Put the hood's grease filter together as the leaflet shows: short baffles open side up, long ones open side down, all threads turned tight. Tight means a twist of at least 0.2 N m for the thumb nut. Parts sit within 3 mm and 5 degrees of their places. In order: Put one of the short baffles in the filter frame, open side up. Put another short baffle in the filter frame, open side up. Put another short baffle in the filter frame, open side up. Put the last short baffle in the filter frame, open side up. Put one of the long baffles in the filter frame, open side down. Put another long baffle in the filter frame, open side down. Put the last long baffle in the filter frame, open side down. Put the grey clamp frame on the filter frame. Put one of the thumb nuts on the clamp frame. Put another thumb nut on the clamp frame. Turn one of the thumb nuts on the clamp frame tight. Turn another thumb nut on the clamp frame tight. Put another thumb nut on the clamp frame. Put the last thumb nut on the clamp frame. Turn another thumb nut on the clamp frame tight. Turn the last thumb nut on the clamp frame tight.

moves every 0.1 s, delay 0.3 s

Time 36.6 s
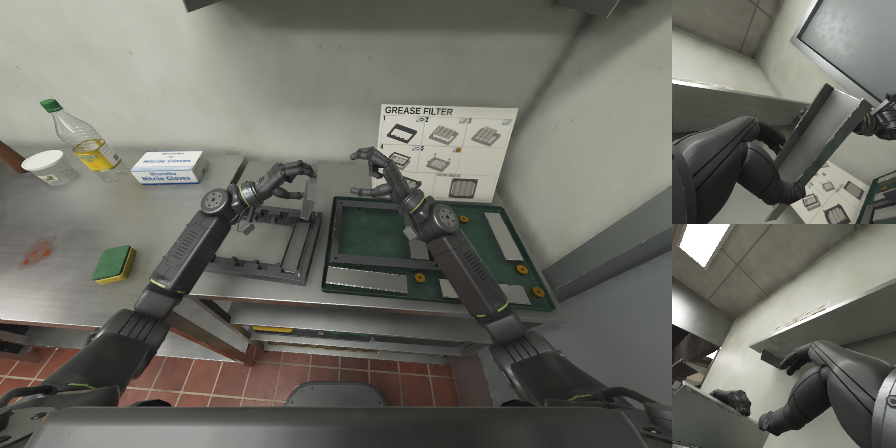C551 R511577348406514532500409542060t513503605i520575605m506576605r492534555l482533550e585616264 L482591355586542527462590481045t512490604i520432605m505433605r492466548l482466544e409608273 E500550

L474525497513507535500
L475526496512506535500
L474528496511505537500e481473504
L474529496510504537500e483475503
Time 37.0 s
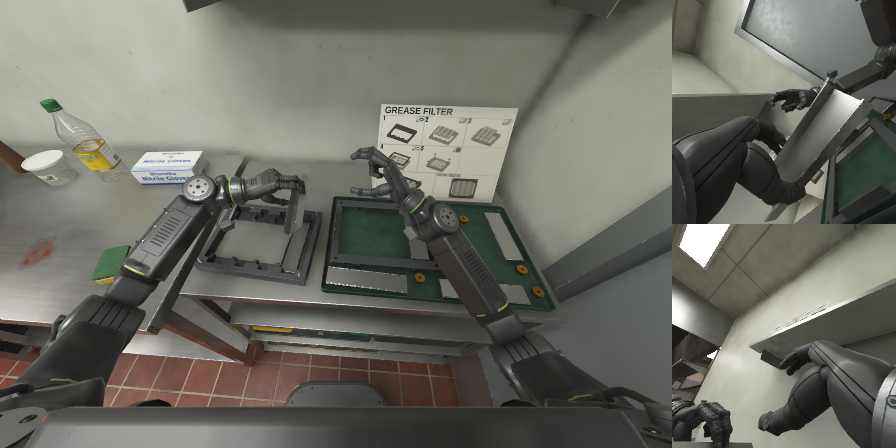C551 R511577348406514532500409542060t513503605i520575605m506576605r492534555l482533550e585616264 L473600354568567529430571499045t512490604i520432605m505433605r492466548l482466544e401600276 E500550

L474529496509503536500e485477502
L476530497508502533500
L478531497507501529500
L484531497505501521500
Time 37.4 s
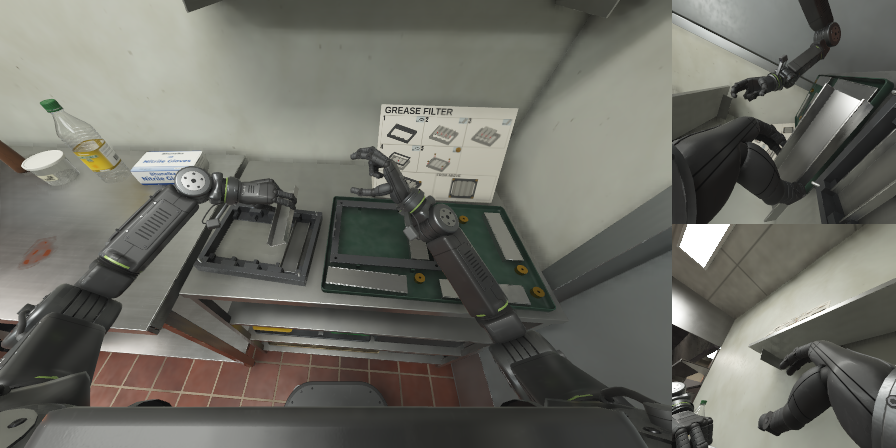C551 R511577348406514532500409542060t513503605i520575605m506576605r492534555l482533550e585616264 L465610354540584536408539511045t513490604i520432605m505433605r492466548l482466544e395592277 E500550

L490528497503501514500
L496523498
L499517498
L500511499
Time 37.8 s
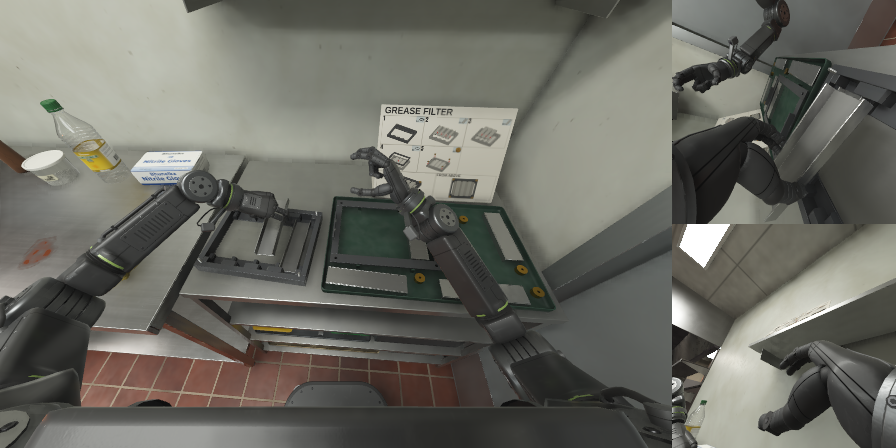C551 R511577348406514532500409542060t513503605i520575605m506576605r492534555l482533550e585616264 L457620353512590542401506515045t513490604i520432605m505433605r492466548l482466544e392588277 E500550

hold
hold
hold
hold
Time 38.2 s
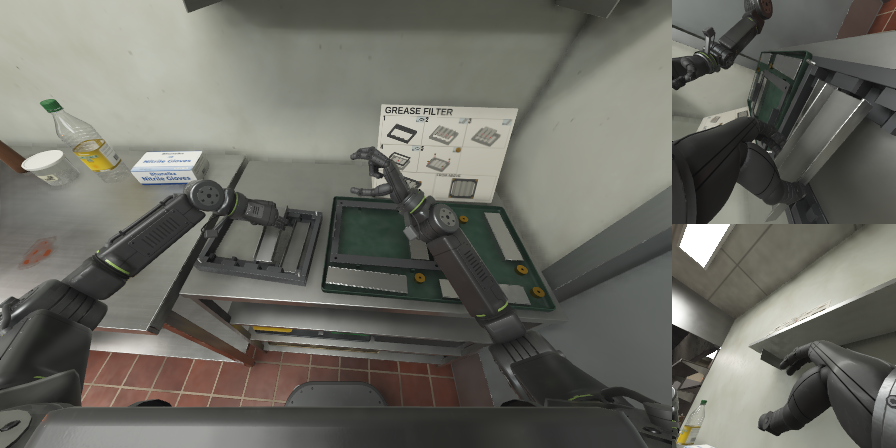C551 R511577348406514532500409542060t513503605i520575605m506576605r492534555l482533550e585616264 L455626353507590543401500516045t513490604i520432605m505433605r492466548l482466544e393589276 E500550

L501499499498501501500
L501500500496502501500
L501502500
L501505500
L501509500
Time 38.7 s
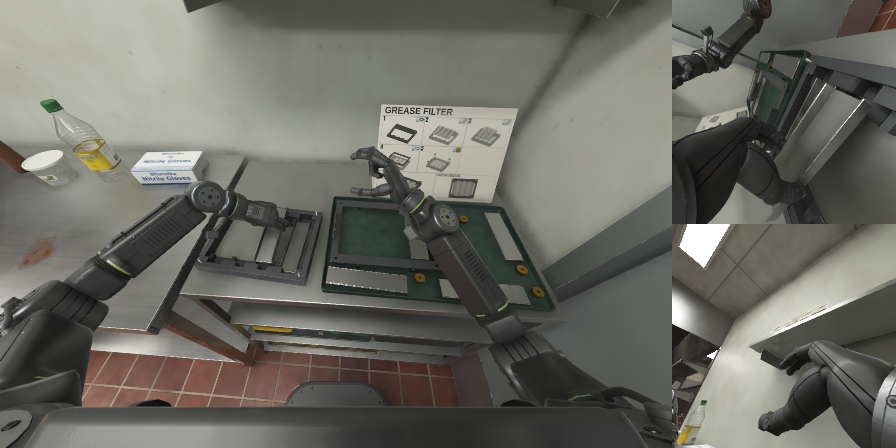C551 R511577348406514532500409542060t513503605i520575605m506576605r492534555l482533550e585616264 L455627353507590543401500516045t513490604i520432605m505433605r492466548l482466544e393589276 E500550

L500512499
L500511498
L500508497499500501500
L500506497t500476495r500499499l500499499
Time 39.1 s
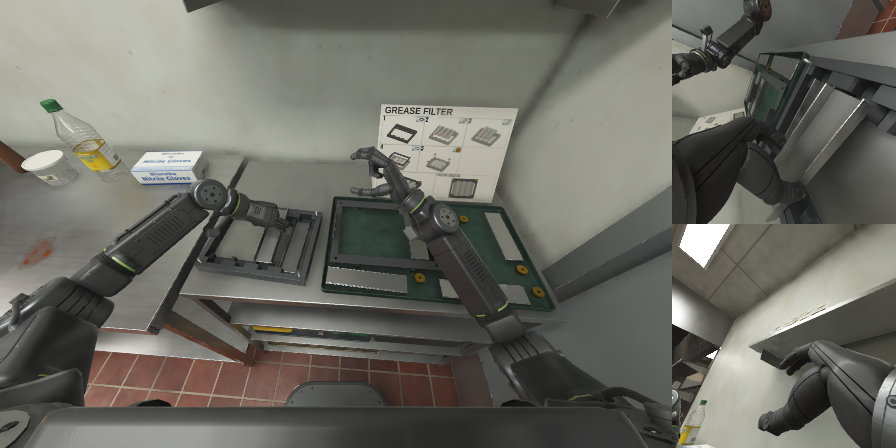C551 R511577348406514532500409542060t513503605i520575605m506576605r492534555l482533550e585616264 L455629353507591540402500517045t513490604i520432605m505433605r492466548l482466544e394590278 E500550

L500505497498500501500
L500507498497500500500
L501509499495500500500
L501511500495500501500
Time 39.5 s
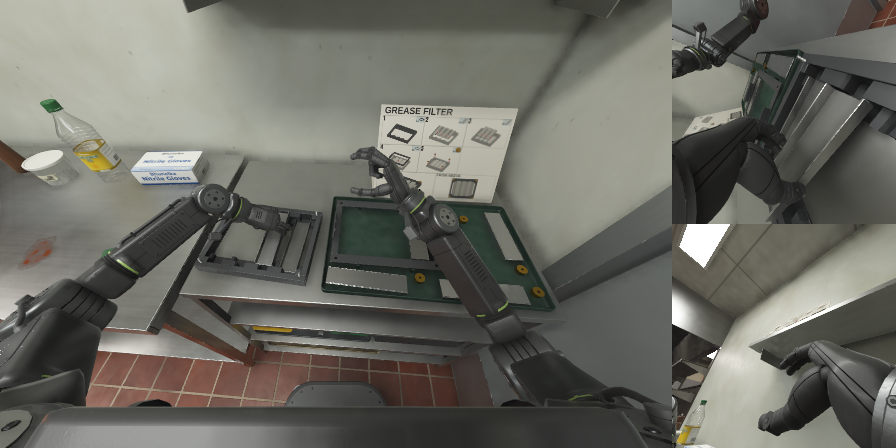C551 R511577348406514532500409542060t513503605i520575605m506576605r492534555l482533550e585616264 L455632353506592539402499517045t513490604i520432605m505433605r492466548l482466543e395591277 E500550

L501512500495500501500
L501512501495500501500
L501510501495500501500t502482497i500509499m500509498r500499500
L501507500t500494500i500503500m500503500
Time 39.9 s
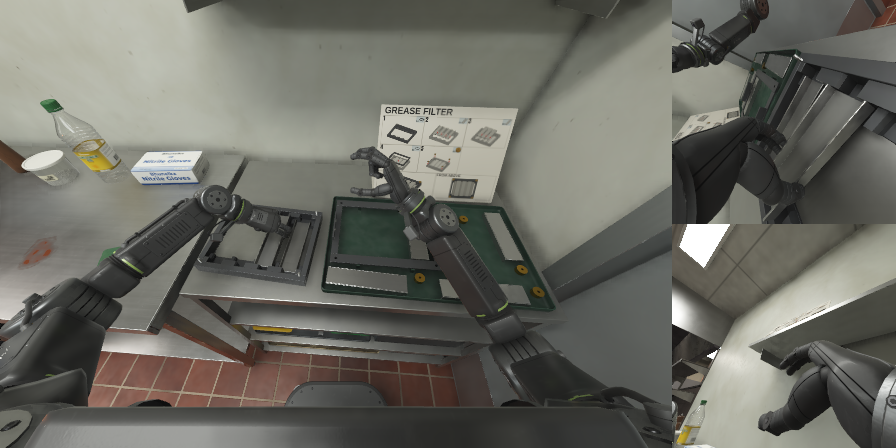C551 R511577348406514532500409542060t513503605i520575605m506576605r492534555l482533550e585616264 L455635353506593535402500518045t512490604i520432605m505432605r492465547l482465543e396592278 E500550

Lt500501500i500499500m500499500r500501500
L500501499t499501500r500501500
Lt500501500i500498500m500498500
Lt500501500i500497500m500497500
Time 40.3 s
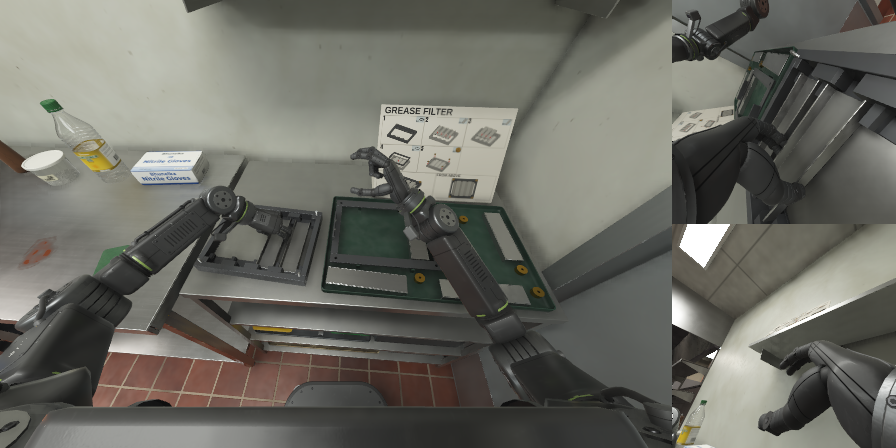C551 R511577348406514532500409542060t513503605i520575605m506576605r492534555l482533550e585616264 L455638353505595531402500518045t512490604i520432605m505432605r492464547l482465543e398593280 E500550

Lt500503500i500496500m500496500
Li500497500m500495500
Li500499500
Lm500495500
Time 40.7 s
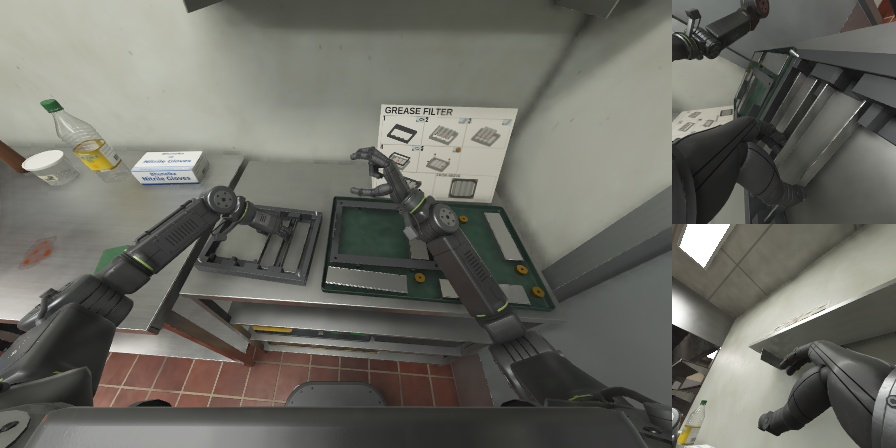C550 R511577348406514532500409542060t513503605i520575605m506576605r492534555l482533550e585616264 L455639353505595530402500518050t512493604i520429605m505430605r492465547l482465543e399593281 E500550

Lm500494500
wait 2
Lm501494501
Lm501493501
hold
L501499499m501493500
L501494499
L501487499
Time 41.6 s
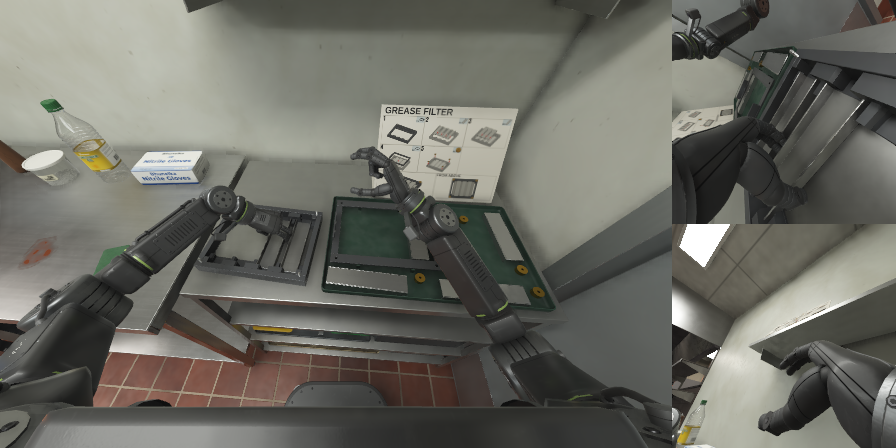C551 R511577348406514532500409542060t513503605i520575605m506576605r492534555l482533550e585616264 L455639353505595530402500517055t512495604i520427605m505428606r492465547l482465543e399593280 E500550

L501475499
L501464499m500501500r500500501l500500501
L500453498m499505500r500502502l500501503
L500447499t501499500r500501505e490475508
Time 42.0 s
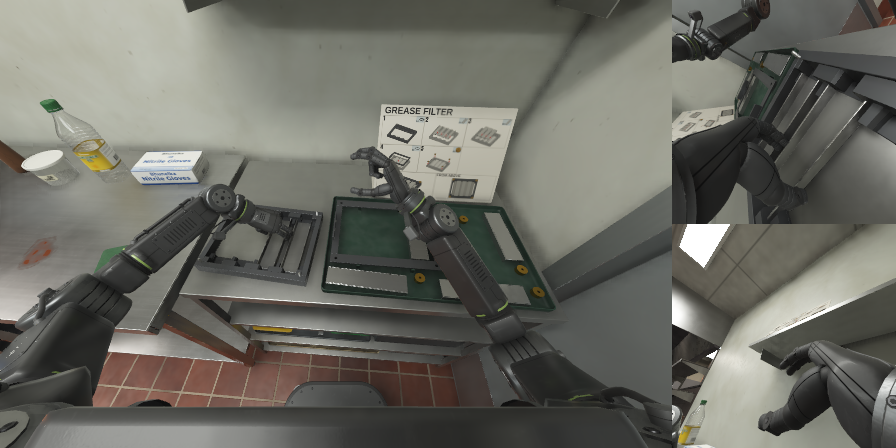C551 R511577348406514532500409542060t513503605i520575605m506576605r492534555l482533550e585616264 L455637353505595530402500518058t512495604i520427605m506422605r492465547l482465543e398592280 E500550

L500451498m499504500r500501504l501502504e490473509
L500460499m500502500r499499505l500500503e492476508
L501475499t500499500
Lt500499500r500499503l500500501
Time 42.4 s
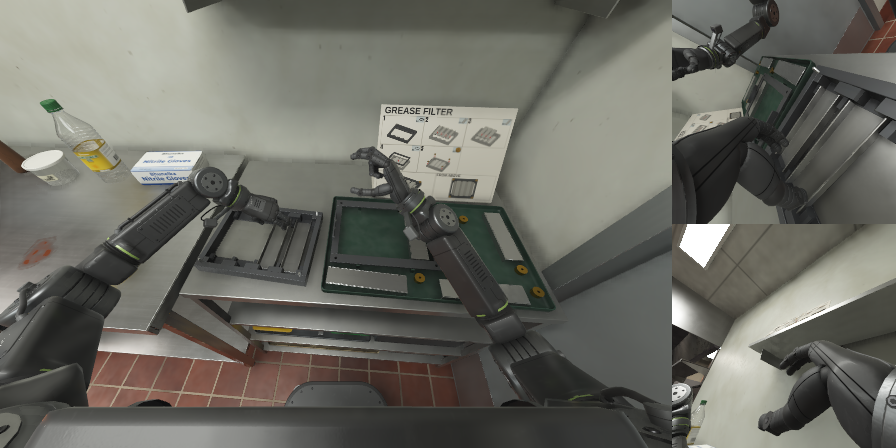C551 R511577348406514532500409542060t513503605i520575605m506576605r492534555l482533550e585616264 L455623353505595530402500517055t512495604i520427605m505426605r492467550l482466545e396588282 E500550

L500495499r500500502l500500501
hold
Ll500500501
hold
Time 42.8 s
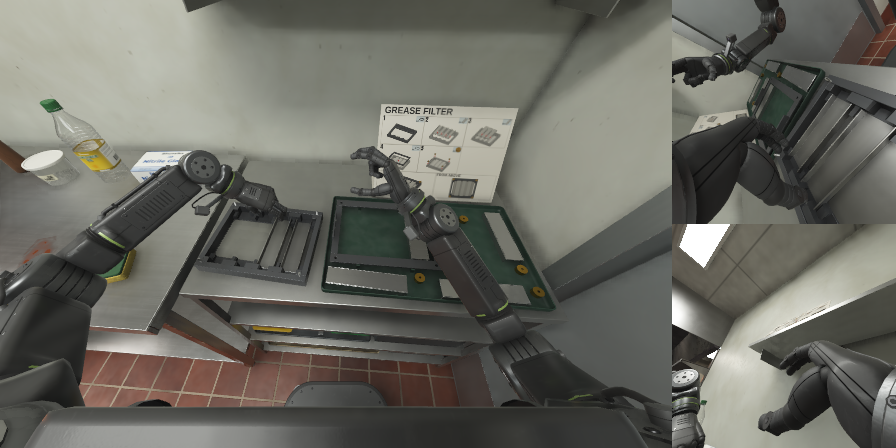C551 R511577348406514532500409542060t513503605i520575605m506576605r492534555l482533550e585616264 L455615353505595530402500518054t512494604i520427605m505428605r491466554l482466548e394581283 E500550

hold
L501499499 B500500496
B499500489
B499500480
B498500472
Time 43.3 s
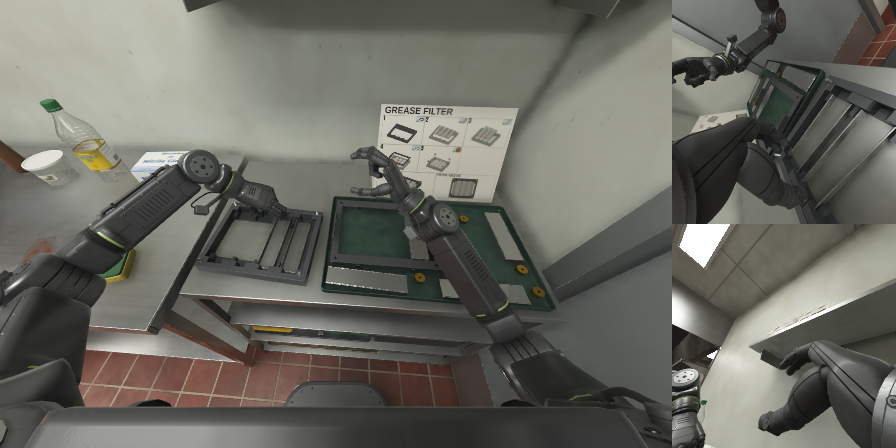C551 R511577348406514532500409542060t513503605i520575605m506576605r492534555l482533550e585616264 L455615353505595530402500518054t512494604i520427605m505428605r492466555l482466549e394581283 E500550

B498500464
B497499456
B497499449
B496500443
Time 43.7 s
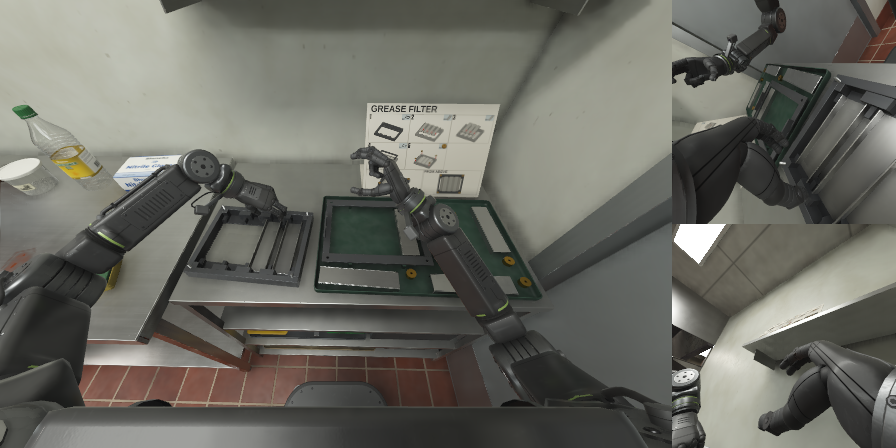C551 R511577348406514532500409542060t513503605i520575605m506576605r492534555l482533550e584616265 L455615353505595530402500518054t512494604i520427605m505428605r492466555l482466549e393581282 E500550

B496500437
B495500431
B495499426
B495499422
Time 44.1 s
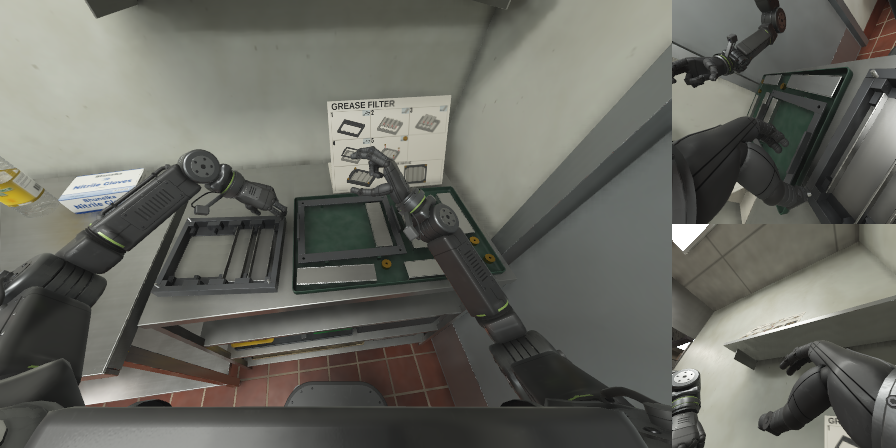C551 R511577348406514532500409542060t513503605i520575605m506576605r492534555l482533550e584616266 L455615353505595530402500518054t512494604i520427605m505428605r492466555l482466549e392581281 E500550

B495499419
B495500416
B494500414
B494500413
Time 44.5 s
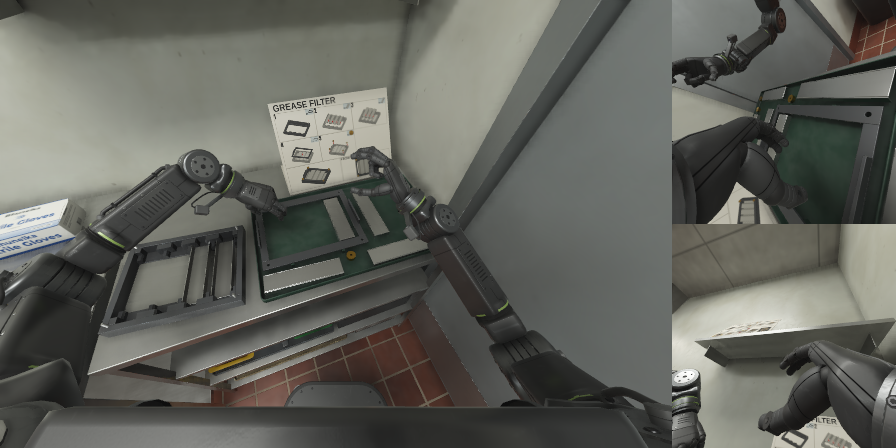C551 R511577348406514532500409542060t513503605i520575605m506576605r492534555l482533550e584616267 L455615353505595530402500518054t512494604i520427605m505428605r492466555l482466549e392581281 E500550

B494500414
B495500414
B495499415
B495499417
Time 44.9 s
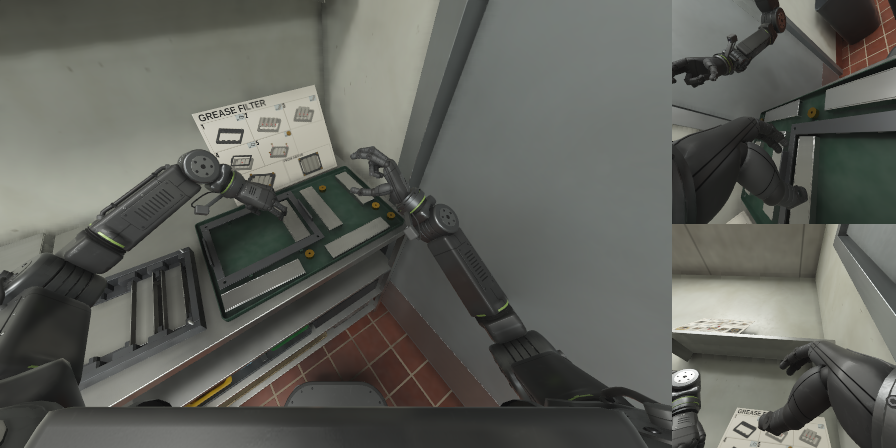C551 R511577348406514532500409542060t513503605i520575605m506576605r492534555l482533550e585616264 L455615353505595530402500518054t512494604i520427605m505428605r492466555l482466549e394581283 E500550

B495499421
B495500425
B495500429
B495500434
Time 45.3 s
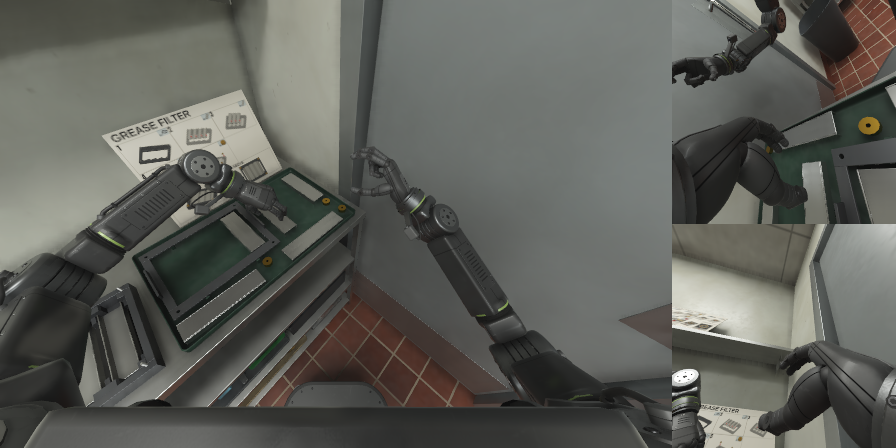C551 R511577348406514532500409542060t513503605i520575605m506576605r492534555l482533550e583616267 L455615353505595530402500518054t512494604i520427605m505428605r492466555l482466549e392581280 E500550

B496499440
B497500447
B497500454
B497500461
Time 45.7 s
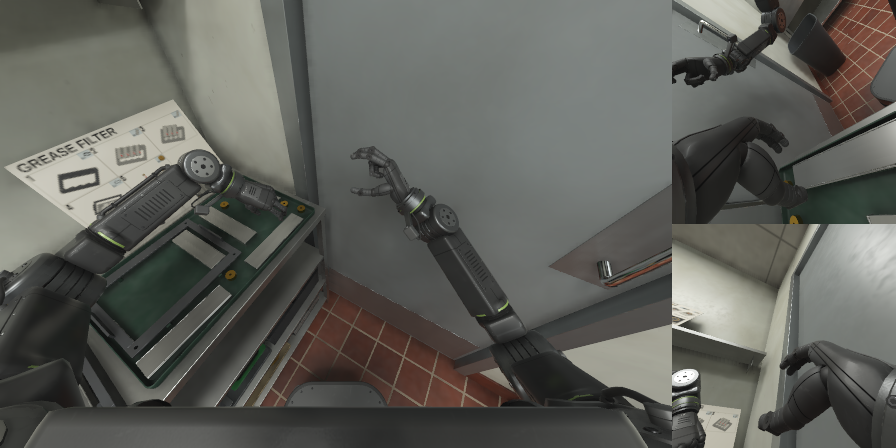C551 R511577348406514532500409542060t513503605i520575605m506576605r492534555l482533550e585616264 L455615353505595530402500518054t512494604i520427605m505428605r492466555l482466549e394581284 E500550

B498499469
B499500477
B499500485
hold
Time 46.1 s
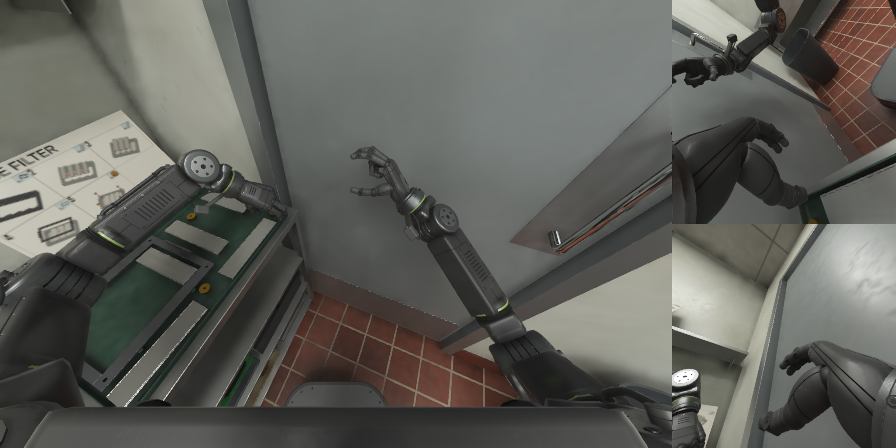C551 R511577348406514532500409542060t513503605i520575605m506576605r492534555l482533550e584616265 L455615353505595530402500518054t512494604i520427605m505428605r492466555l482466549e393581282 E500550

hold
hold
L495500502500496501500t500501500i500499500m500499500 B500500500
L489501506499490502500
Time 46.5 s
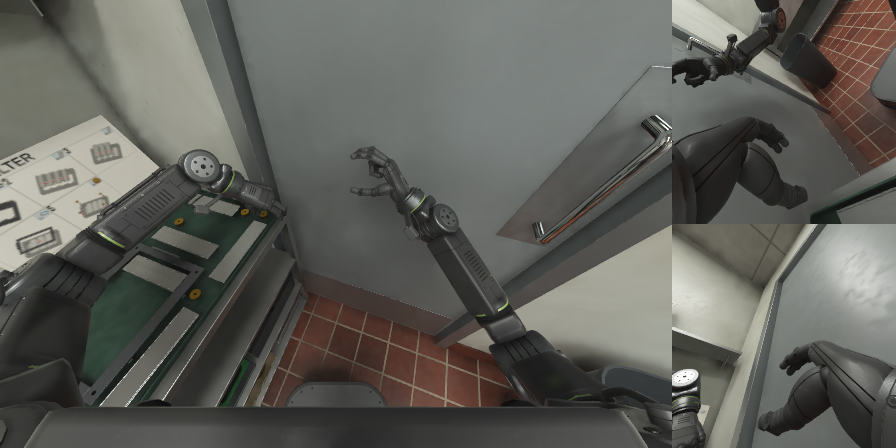C551 R511577348406514532500409542060t513503605i520575605m506576605r492534555l482533550e585616264 L455615353505595530402500518054t512494604i520427605m505428605r492466555l482466549e394581284 E500550

L479503512498482503500
L471504517498476504500
L464505521498471505500
L460505523498468505500
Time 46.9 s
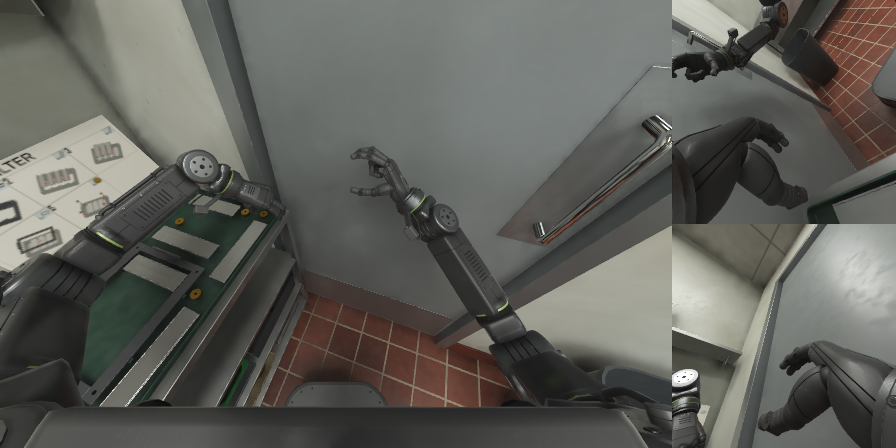C551 R511577348406514532500409542060t513503605i520575605m506576605r492534555l482533550e585616264 L453615355502595530401499512055t512494604i520427605m505427605r492466555l482466549e393581283 E500550

L456506525498465505500
L454506527499463504500
L451507528500462504500
L450506529502461503500
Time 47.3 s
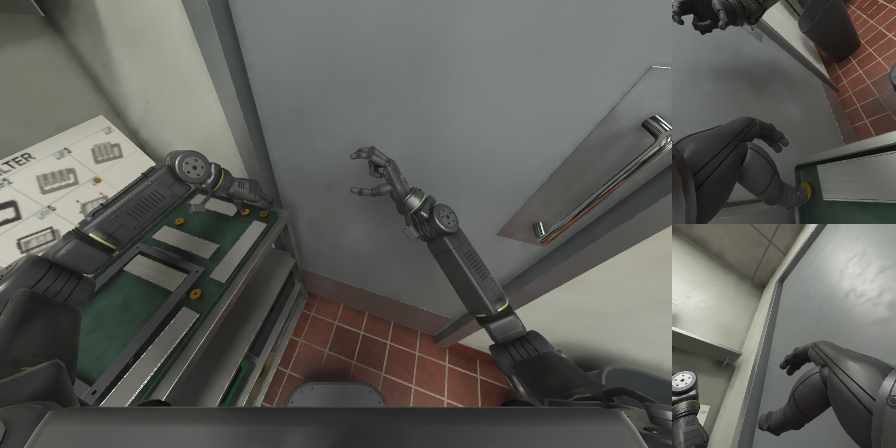C551 R511577348406514532500409542060t513503605i520575605m506576605r492534555l482533550e585616264 L442617361489596525402494482055t512494604i520427605m505427605r492466555l482466549e392580282 E500550

L450506528503462502500
L451506528505464502500
L451506528506465501500
L451507527508466501500
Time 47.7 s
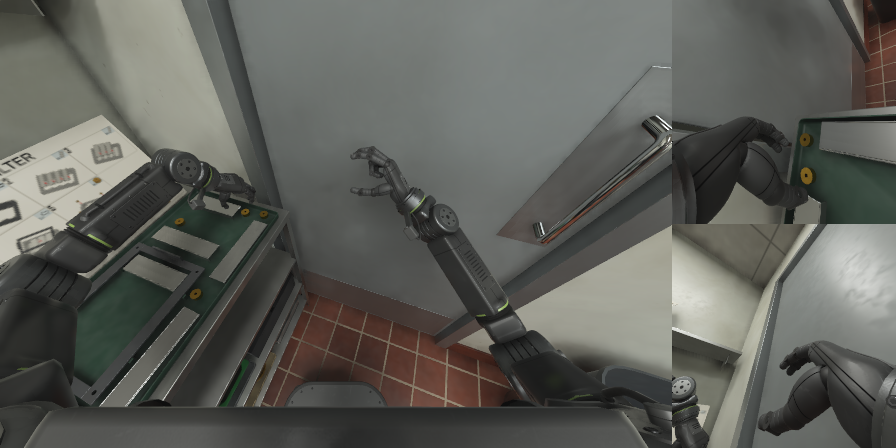C551 R511577348406514532500409542060t513503605i520575605m506576605r492534555l482533550e585616264 L426619370477596518417490445055t512494604i520427605m505427605r492466555l482466549e391579282 E500550

L452509526508468500500
L457512524508471500500
L468517518506478500500
L480521511505486500500
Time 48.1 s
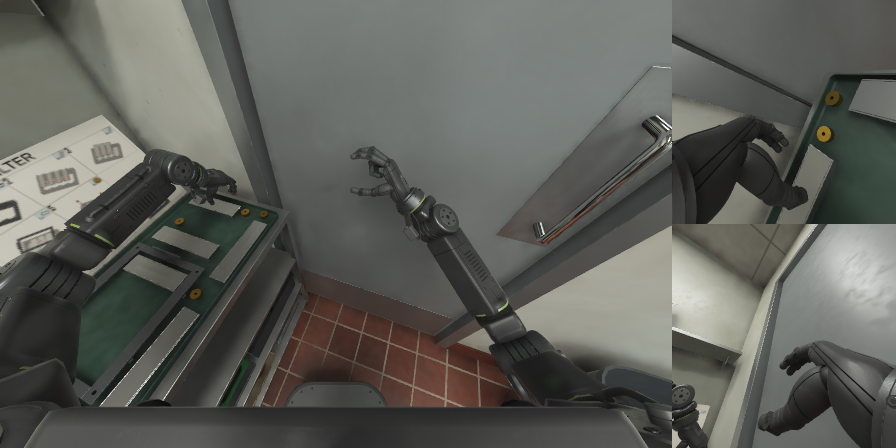C551 R511577348406514532500409542060t513503605i520575605m506576605r492534555l482533550e585616264 L413621378471595513440493420055t512494604i520427605m505427605r492466555l482466549e392579283 E500550

L491520505
L496516501
L499509499501499501500
L501504499
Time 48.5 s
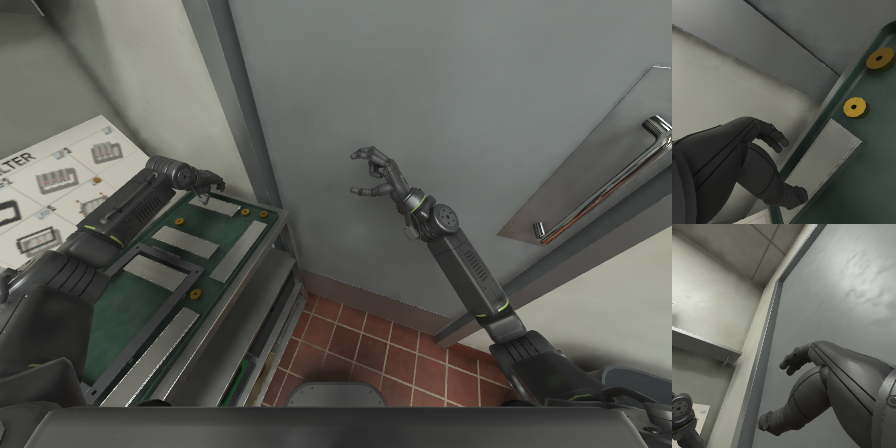C551 R511577348406514532500409542060t513503605i520575605m506576605r492534555l482533550e585616264 L401627385469594512464500407055t512494604i520427605m505427605r492466555l482466549e395581284 E500550

hold
L501500499500500500500
hold
hold
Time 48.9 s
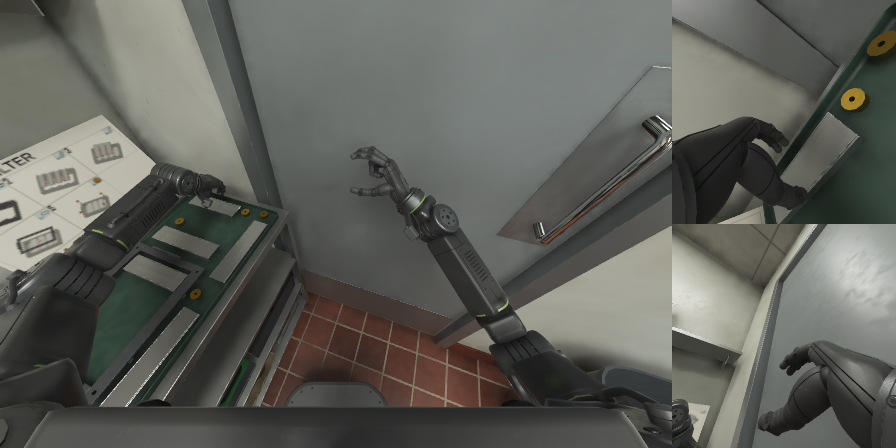C551 R511577348406514532500409542060t513503605i520575605m506576605r492534555l482533550e585616264 L400631385468594512466500406055t512494604i520427605m505427605r492466555l482466549e396583285 E500550

L501503498
L501507498e501499501
L501510498
L500510498
L500510498
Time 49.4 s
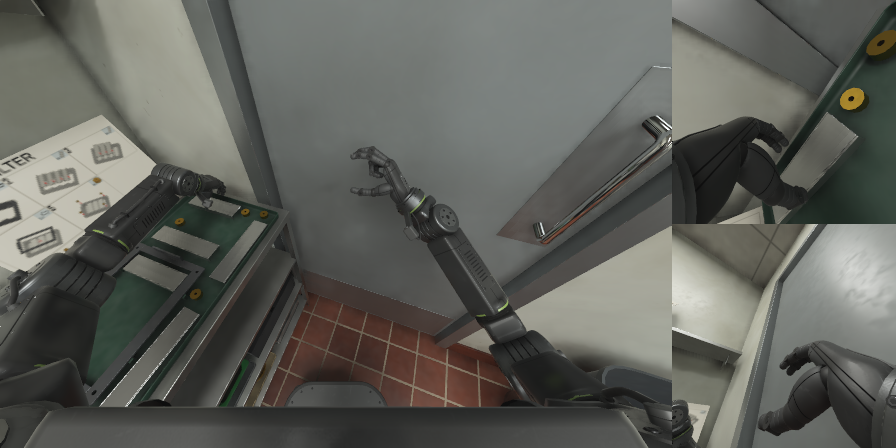C551 R511577348406514532500409542060t513503605i520575605m506576605r492534555l482533550e585616264 L400631385468594512466500406055t512494604i520427605m505427605r492466555l482466549e396583285 E500550

L500512498
L501512498
L501511498
L501507499
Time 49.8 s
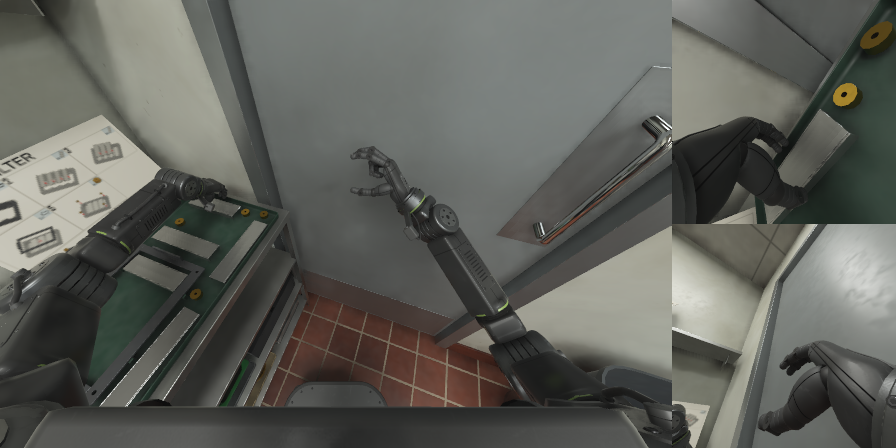C551 R511577348406514532500409542060t513503605i520575605m506576605r492534555l482533550e585616264 L400635385468594512466500406055t512494604i520427605m505427605r492466555l482466549e396583285 E500550

hold
hold
Lt500497500i500503500m500503500l501501501
Lt500495500i500505500m500505500
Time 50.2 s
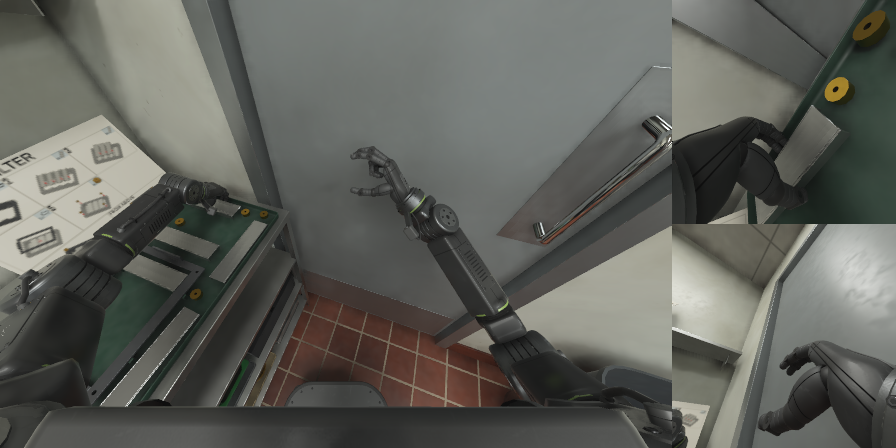C551 R511577348406514532500409542060t513503605i520575605m506576605r492534555l482533550e585616264 L400638385468594512466500406055t512494604i520427605m505427605r492466555l482466549e397585285 E500550

Lt500495500i500505500m500505500
Lt500495500i500505500m500505500
Lt500501500i500502500m500501500
Lt501492500i500503500m500504499
Lt501482498i499507499m500507498r500500497l500500498
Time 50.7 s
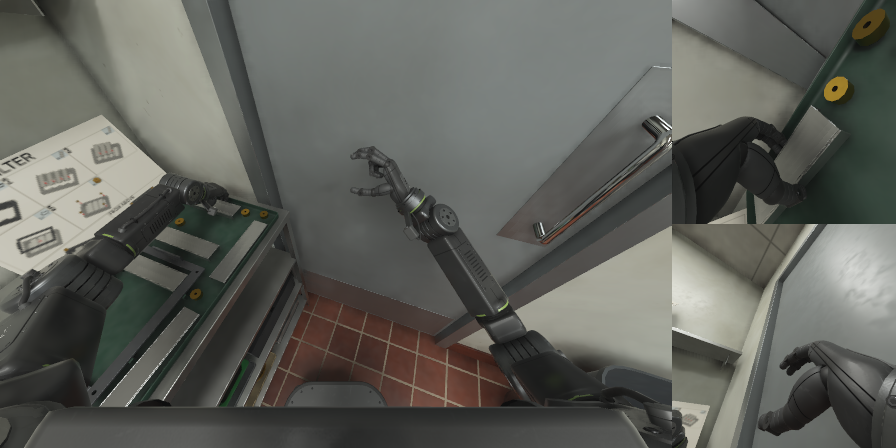C551 R511577348406514532500409542060t513503605i520575605m506576605r492534555l482533550e585616264 L400638385468594512466500406048t512491604i520431605m505431606r492466555l482467550e397585285 E500550

Lt502475496i499510499m500511498
Li499511499m500511498l501500498
Lt501476495i499512498m499512497r500500498l501500498
L500498498r500500498
L500493498r500500498l500500498
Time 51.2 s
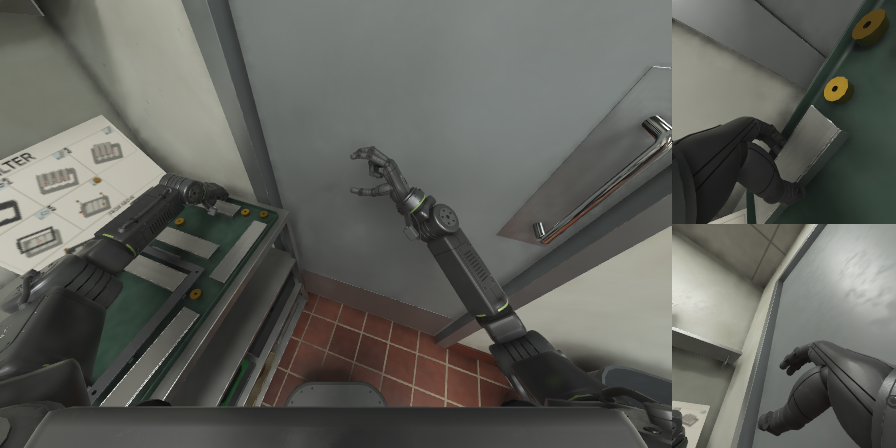C551 R511577348406514532500409542060t513503605i520575605m506576605r492534555l482533550e585616264 L400638385468594512466500406045t513489605i520432605m506432605r492466553l482467548e397585285 E500550

L500486498m500512497r500500498l500500498
L501474499
L501465497r500500498l500500498
L501459490
L501458479
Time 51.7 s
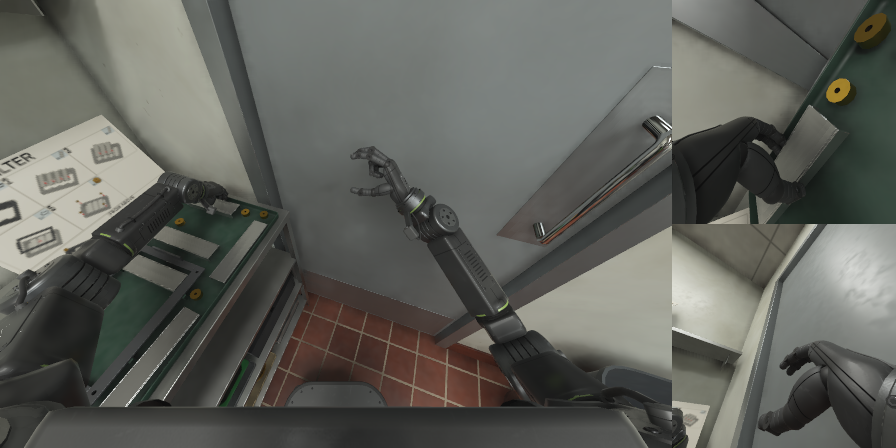C551 R511577348406514532500409542060t513503605i520575605m506576605r492534555l482533550e585616264 L400636384468594512466500406045t513489605i520432605m505432605r492466550l482467545e397584284 E500550

L500464463
L500471448r500499499l500499499
L501476436
L501479430
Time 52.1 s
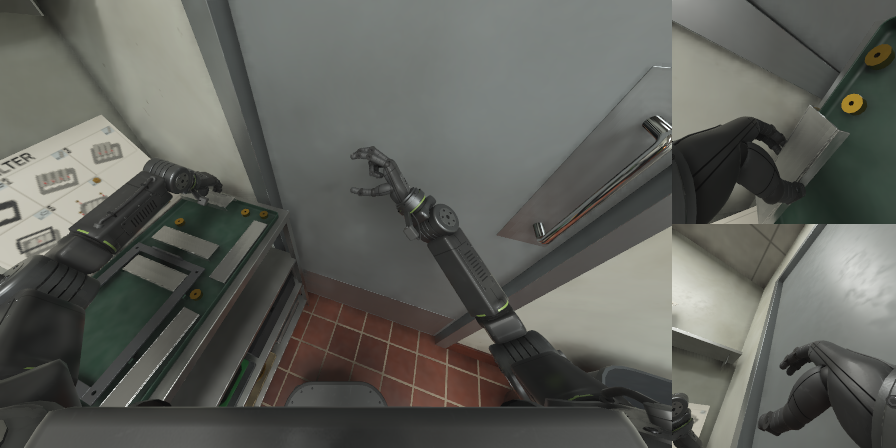C551 R511577348406514532500409542060t513503605i520575605m506576605r492534555l482533550e585616264 L400625381468594512466500406045t513489605i520432605m505432605r492467549l482467544e392581282 E500550

L502483438
L502487451r500499499l500499500
L502492469
hold
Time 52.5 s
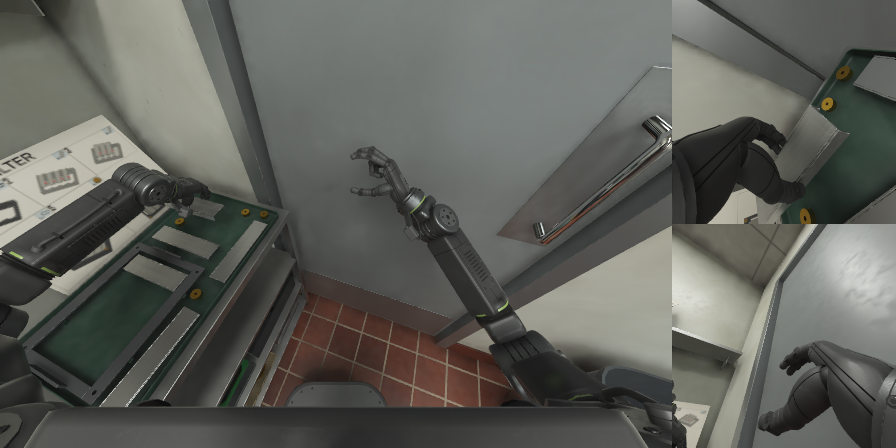C551 R511577348406514532500409542060t513503605i520575605m506576605r492534555l482533550e585616264 L400617363468594513466501406045t512489605i520432605m505432605r492466548l482466543e381575268 E500550

hold
hold
hold
hold
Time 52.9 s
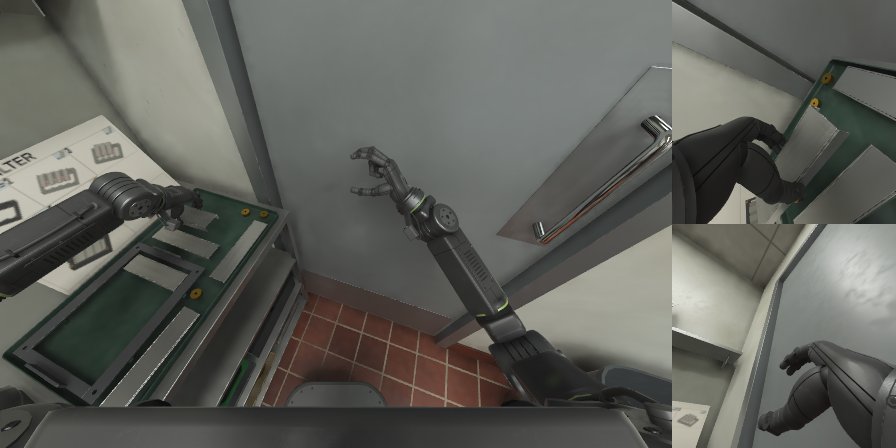C550 R511577349406514532500409542060t513503605i520575605m506576605r492534555l482533550e585616265 L400615354468594512466501406045t512489605i520432605m505432605r492465547l482465543e376569258 E500550

hold
hold
L502499499
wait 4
B499501504
B496504511
B493507521
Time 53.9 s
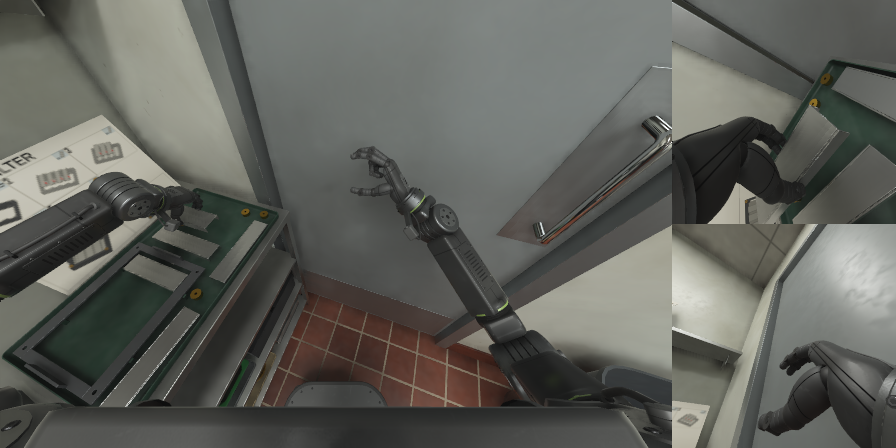C551 R511577348406514532500409542060t513503605i520575605m506576605r492534555l482533550e585616264 L400615353468594512466500406045t512489605i520432605m505432605r492465547l482465543e375569258 E500550

B490511530
B487513538
B484516546
B482518553
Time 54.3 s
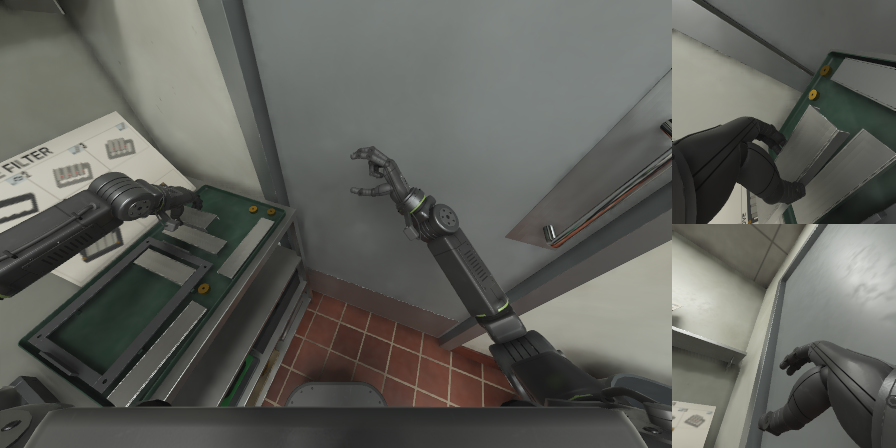C551 R511577348406514532500409542060t513503605i520575605m506576605r492534555l482533550e585616263 L400615353468594512466500406045t512489605i520432605m505432605r492465547l482465543e376569259 E500550

B480520560
L500499499 B477522566
B475523572
B474525576
